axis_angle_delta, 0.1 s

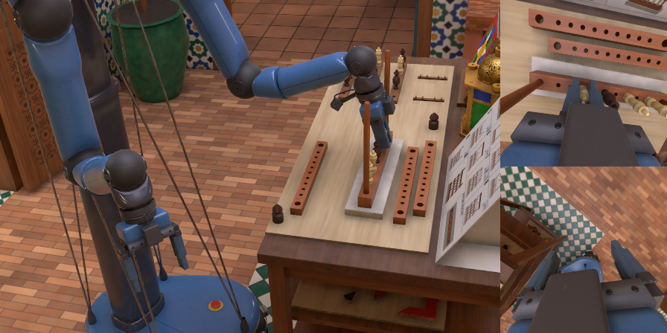R 416 -358 968, 27 -11 -96, -39 -92 0, 94. L 578 317 941, 26 7 -96, 27 -96 0, 17. Base. Camera 1207 -1061 1890, -51 66 -55, 82 56 -8

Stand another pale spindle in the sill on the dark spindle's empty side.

right position: 0.0 0.0 0.0
left position: 0.1 0.0 -1.1; rotation: 0.08 -1.00 -0.01 0.3; gripper: 0.0
base: 0.0 0.0 0.0
